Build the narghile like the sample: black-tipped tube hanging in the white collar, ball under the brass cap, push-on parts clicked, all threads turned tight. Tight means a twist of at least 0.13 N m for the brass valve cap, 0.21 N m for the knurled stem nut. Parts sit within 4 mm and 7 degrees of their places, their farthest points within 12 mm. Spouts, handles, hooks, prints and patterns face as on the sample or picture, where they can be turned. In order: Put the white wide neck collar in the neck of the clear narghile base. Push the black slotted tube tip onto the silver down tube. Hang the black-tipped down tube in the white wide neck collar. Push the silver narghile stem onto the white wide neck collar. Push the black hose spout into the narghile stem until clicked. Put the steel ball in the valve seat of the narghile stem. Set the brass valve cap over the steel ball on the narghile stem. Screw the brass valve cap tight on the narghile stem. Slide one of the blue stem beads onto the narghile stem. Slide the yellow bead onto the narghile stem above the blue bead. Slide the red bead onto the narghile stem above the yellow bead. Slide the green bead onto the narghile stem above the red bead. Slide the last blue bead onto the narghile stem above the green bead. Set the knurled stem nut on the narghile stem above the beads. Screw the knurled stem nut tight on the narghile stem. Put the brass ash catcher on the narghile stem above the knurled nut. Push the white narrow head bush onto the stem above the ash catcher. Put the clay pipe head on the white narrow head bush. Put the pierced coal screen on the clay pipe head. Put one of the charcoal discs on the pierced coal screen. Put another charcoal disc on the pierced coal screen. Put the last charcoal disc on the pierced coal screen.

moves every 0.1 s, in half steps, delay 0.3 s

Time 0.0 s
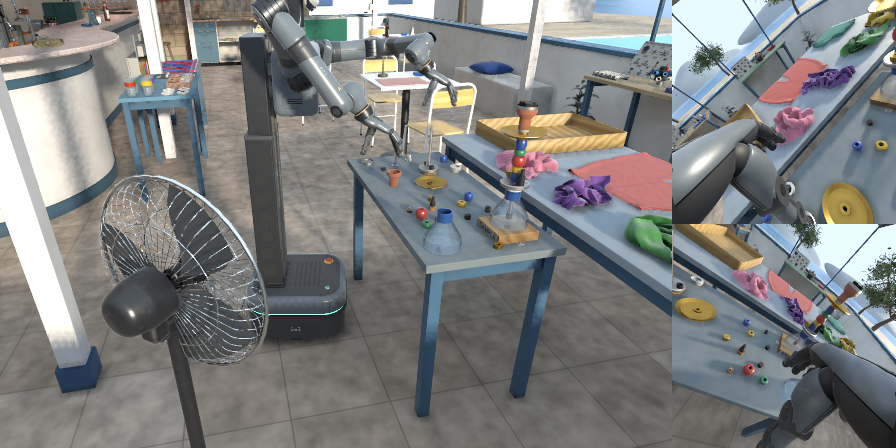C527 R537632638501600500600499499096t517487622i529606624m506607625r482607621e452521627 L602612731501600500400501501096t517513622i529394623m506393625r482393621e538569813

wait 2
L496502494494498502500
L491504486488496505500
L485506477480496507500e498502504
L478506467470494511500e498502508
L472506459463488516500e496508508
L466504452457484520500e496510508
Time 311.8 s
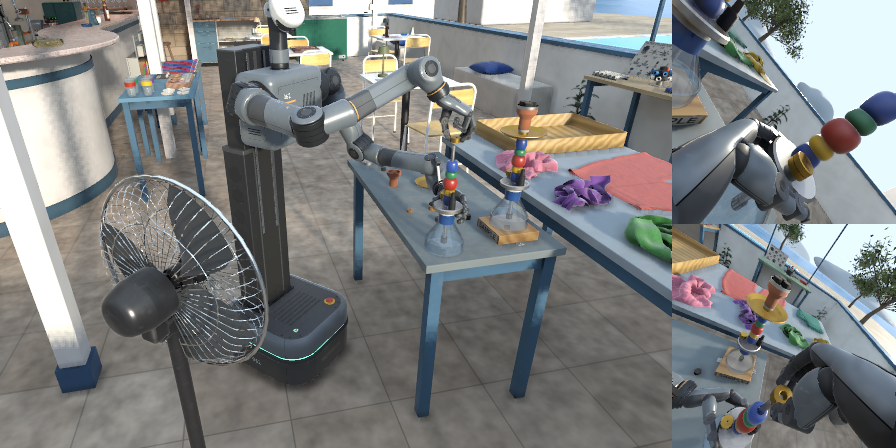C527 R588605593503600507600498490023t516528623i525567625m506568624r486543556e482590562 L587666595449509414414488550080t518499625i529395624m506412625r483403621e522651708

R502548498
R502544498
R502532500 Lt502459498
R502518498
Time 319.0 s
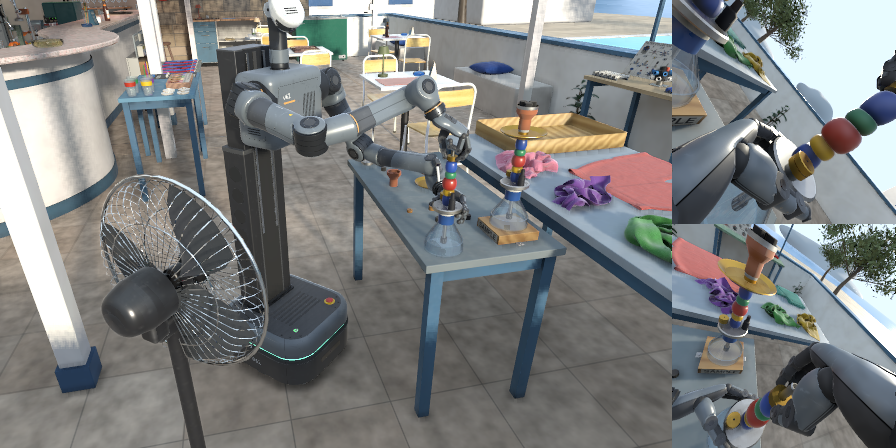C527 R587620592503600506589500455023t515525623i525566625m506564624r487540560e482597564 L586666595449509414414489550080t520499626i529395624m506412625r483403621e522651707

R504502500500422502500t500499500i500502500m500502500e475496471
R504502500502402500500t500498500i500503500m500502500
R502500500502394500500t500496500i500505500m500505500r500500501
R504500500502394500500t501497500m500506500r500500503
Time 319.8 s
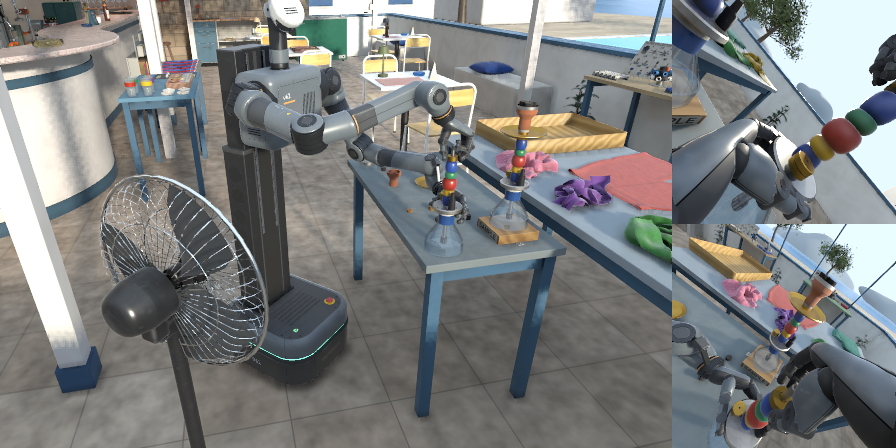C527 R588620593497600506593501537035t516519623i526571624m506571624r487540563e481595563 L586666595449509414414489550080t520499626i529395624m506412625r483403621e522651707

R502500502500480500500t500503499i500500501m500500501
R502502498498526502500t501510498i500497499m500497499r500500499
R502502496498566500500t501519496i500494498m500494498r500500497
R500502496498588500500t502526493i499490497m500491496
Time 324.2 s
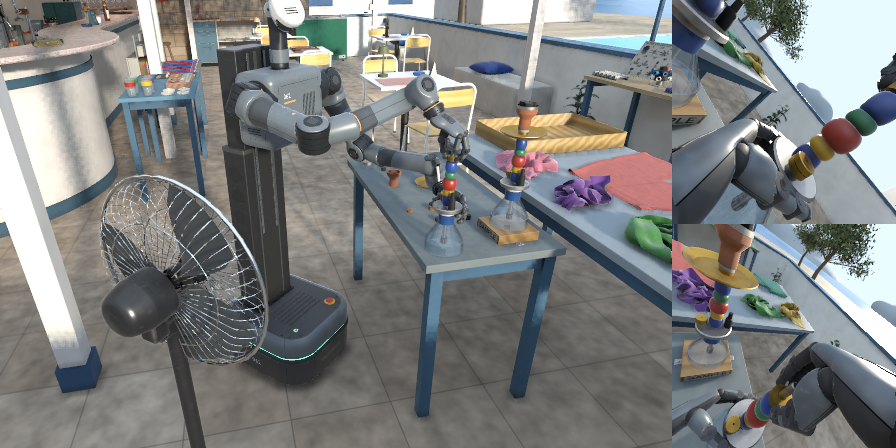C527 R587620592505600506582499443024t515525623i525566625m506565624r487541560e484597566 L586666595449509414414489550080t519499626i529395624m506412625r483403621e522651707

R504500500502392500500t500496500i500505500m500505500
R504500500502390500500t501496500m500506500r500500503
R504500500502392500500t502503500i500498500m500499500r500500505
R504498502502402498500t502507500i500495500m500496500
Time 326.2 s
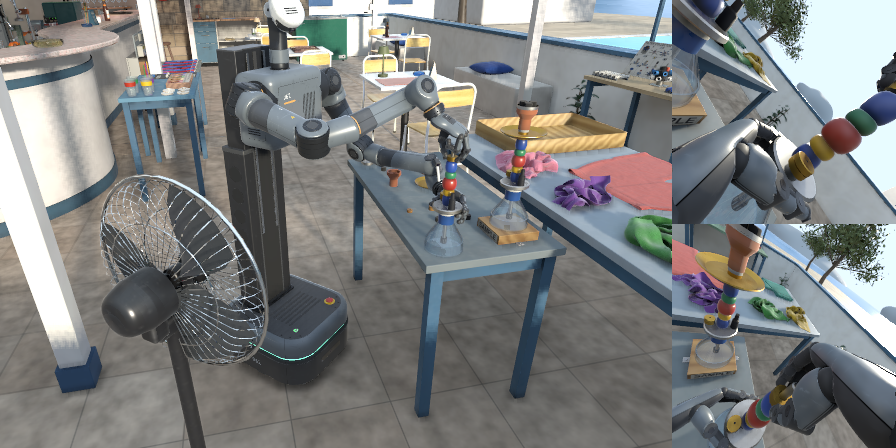C527 R587620592505600506584499445023t516525624i525565625m506565624r487540560e483600566 L586666595449509414414489550080t519499626i529395624m506412625r483403621e522651707

R502502500500400500500t500498500i500502500m500502500
R502502500502392500500t500495500i501506500m500506500r500500501
R504500498502392500500t500496500m500506500r500500503
R504498500502394500500t501505500i500497500m500498500r500500505
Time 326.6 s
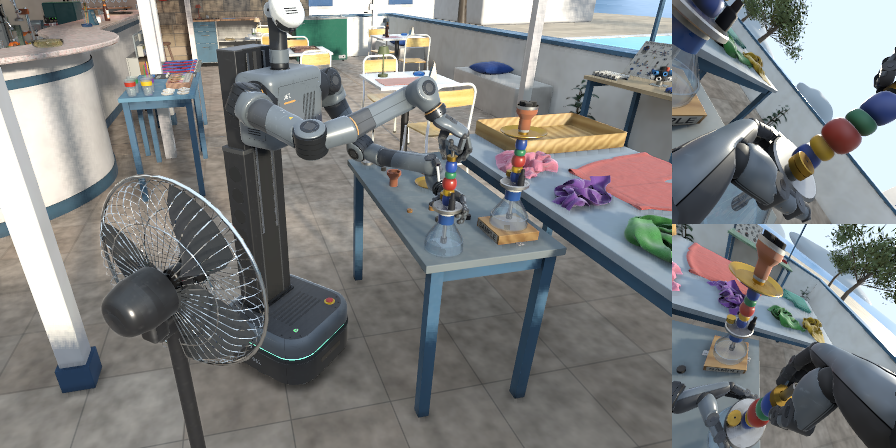C527 R587620592502600506595500469027t516523624i525567625m506567624r487540561e482600564 L586666595449509414414489550080t519499626i529395624m506412625r483403621e522651707

R502500502502402500500
R504500502502412498500t500507500m500495500r500500503
R502500502502438498500t500501500i500495500m500495500
R502500502500472500500t500505499i500499500m500499500
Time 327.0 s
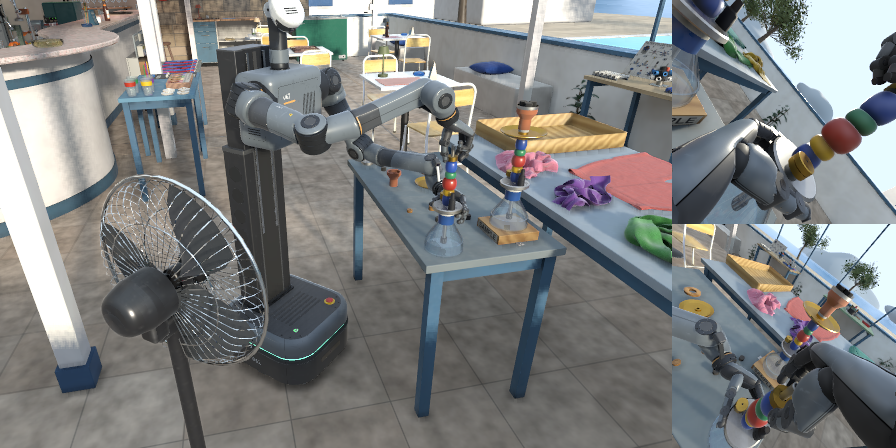C527 R588620593496600505584501555032t517522624i526570625m506570625r487540565e484596565 L586666595449509414414489550080t519499626i529395624m506412625r483403621e522651708

R502500498498516502500t501515496i500495498m500496498r500500498
R502502496498556500500t501524493i499492497m500493497r500500497
R500502496498580500500t502527492i499490497m500491496
R500502498498596500500i499489497r500500497 L500508500
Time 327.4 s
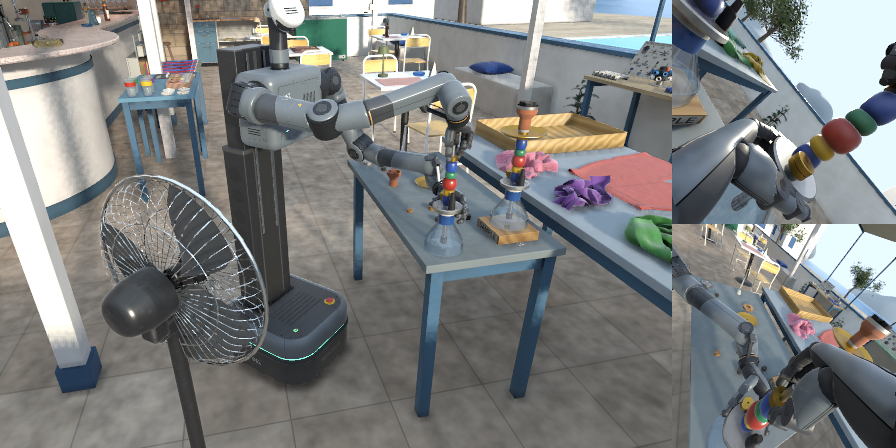C527 R588620593494600504560500580027t517522624i525565625m506566624r487540567e492589575 L586666595449509414414489550080t519499626i529395624m506412625r483403621e522651707

R502502498500606500500r500500497e462518462
R500502498500608500500
R500502498498608500500r500500497
R500502498498604500500
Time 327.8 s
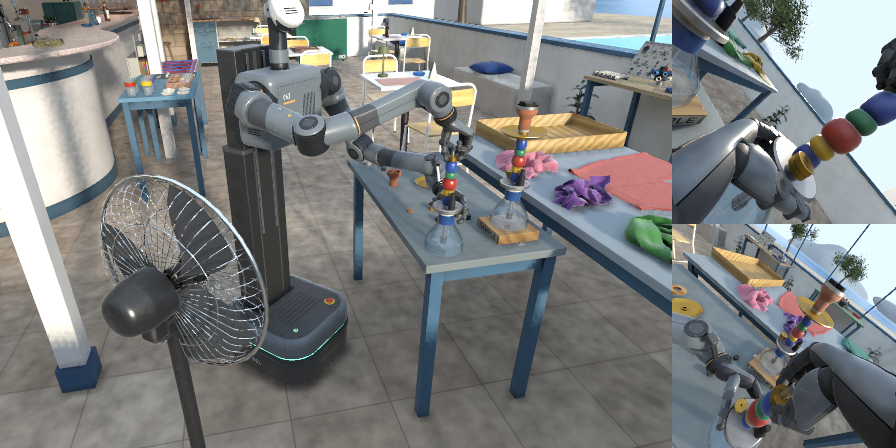C527 R587620592497600506592501539023t516525623i525565624m506565623r487540564e483597564 L586666595449509414414489550080t519499626i529395624m506412625r483403621e522651708

R500500498500588500500t502516496i499492498m500494498
R500500498500548500500t501504500i500498500m500498500r500500501
Rt500499500i500501500m500501500r500500502
Rt500499500i500501500m500501500
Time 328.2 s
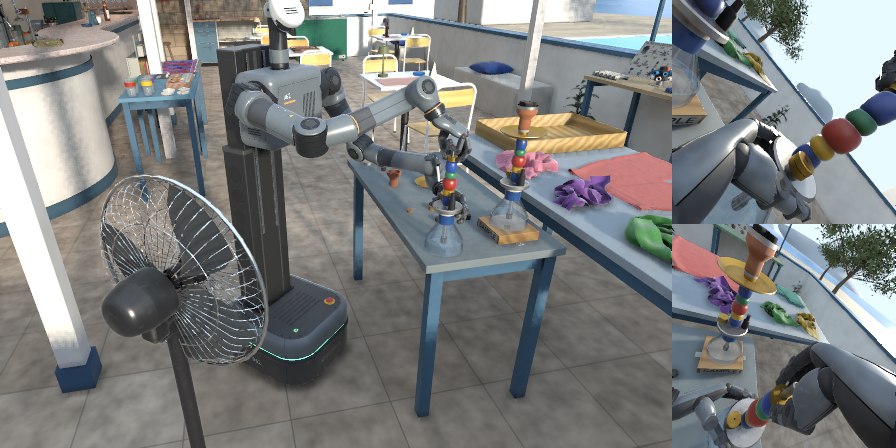C527 R587620592503600506589500454023t516526623i525565624m506565623r487540560e482598564 L586666595449509414414489550080t519499626i529395624m506412625r483403621e522651707

Rt500498499i500502499m500502499
Rt500498500i500502500m500502500
Rt500496500i501505500m500505500r500500501
Ri500505500r500500503
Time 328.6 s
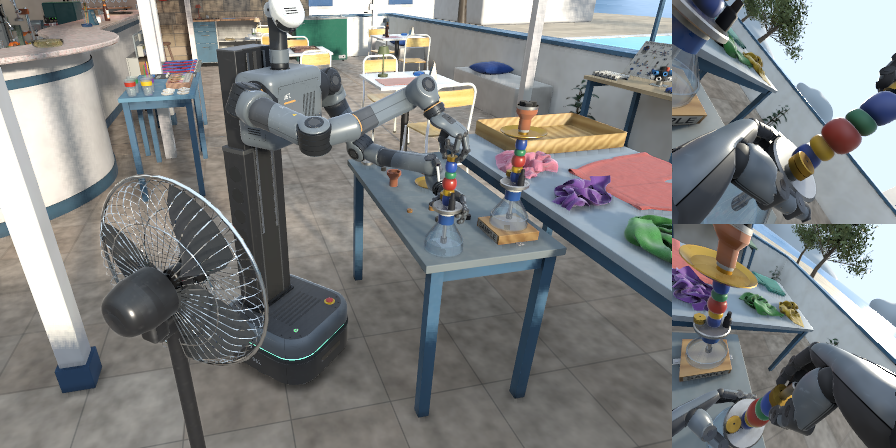C527 R587620592504600506582500442027t516524624i525567625m506567624r487540561e485598567 L586666595449509414414489550080t519499626i529395624m506412625r483403621e522651707

Rt501498500m500504501r500500504
R502502500500488500500
R504502500500454500500r500500502
R504502500502420500500
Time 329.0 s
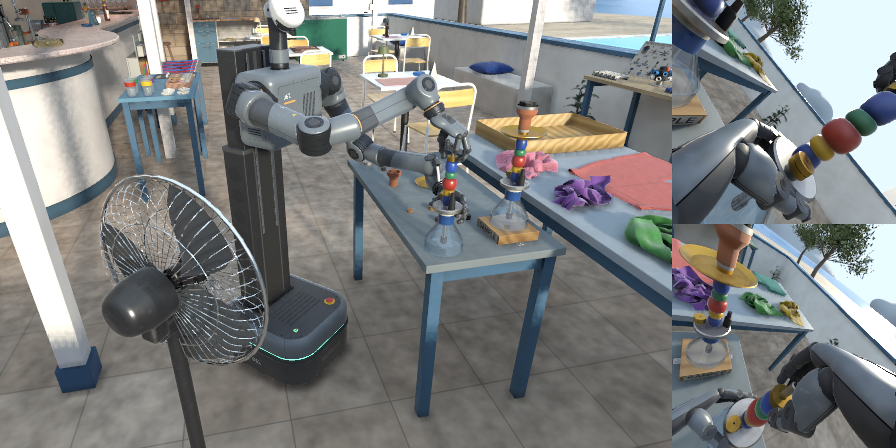C527 R587620592504600506582500443035t516520624i526572624m506571624r487540563e484598567 L586666595449509414414489550080t519499626i529395624m506412625r483403621e522651707

R504502500502400500500r500500501
R502500500502390500500
R504500500502390500500
R504498502502394498500t500504500i500498500m500496500
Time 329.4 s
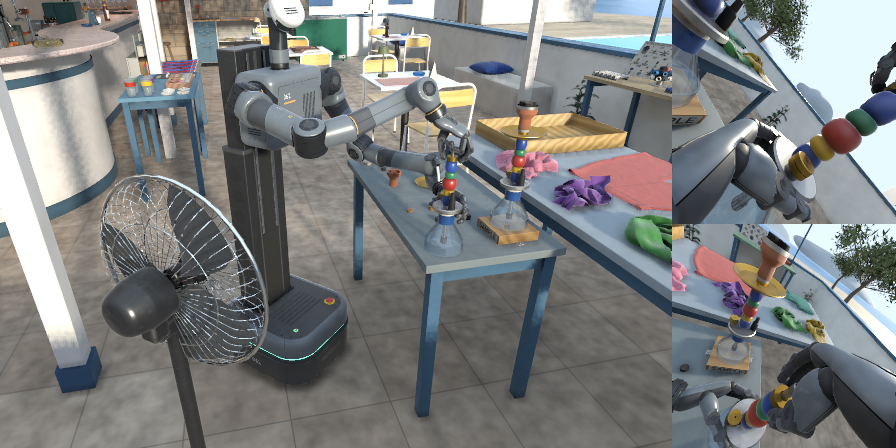C527 R588620593501600507598500481036t517520624i526573624m506573625r487540566e482598564 L586666595449509414414489550080t519499626i529395624m506412625r483403621e522651707

R504498504504404498500t500505500i499492500m500495500
R502500502502416500500t500505500i499490500m500495500
R502500502500444500500t499500500i500496500m500495500
R502500502500480500500t500499500i500496500m500495500
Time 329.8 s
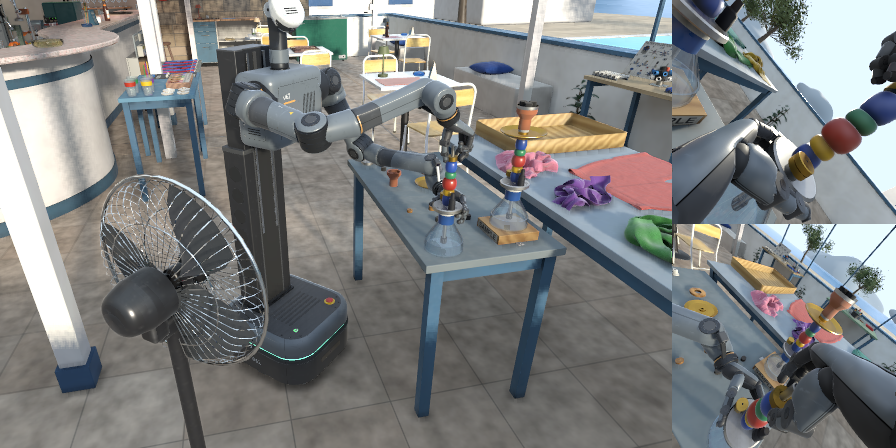C527 R588620593496600505582500558034t517521624i526572624m506571625r487540566e484595565 L586666595449509414414489550080t519499626i529395624m506412625r483403621e522651707

R502500498500524500500t500509498i500499499m500497498
R502502494498562500500t501519495i500494498m500495497r500500497
R500502496498584500500t502527492i499491497m500492496
R500502498500596500500t502524493i499490497r500500497e454542456
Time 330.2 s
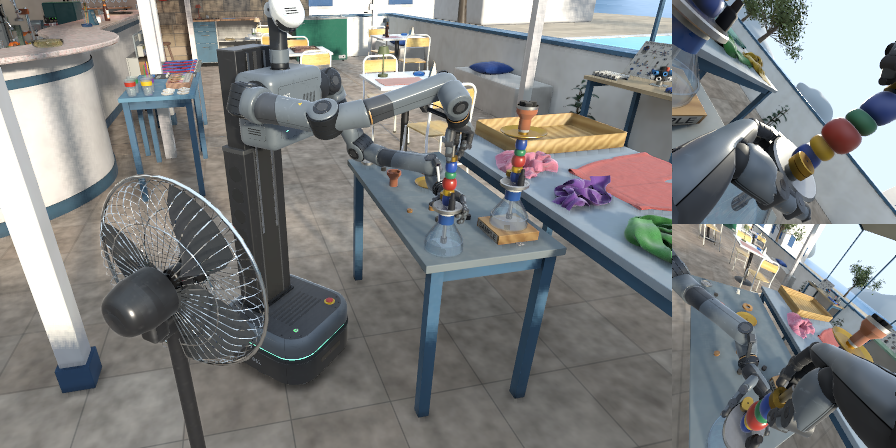C527 R588620593494600504561500579028t517520624i525565624m506565625r487540566e492588575 L586666595449509414414489550080t519499626i529395624m506412625r483403621e522651707

R500502500500606500500i499489497m500491497r500500497
R500502500500610500500t503522494r500500497
R500502498500608500500
R500500498498602502500r500500497
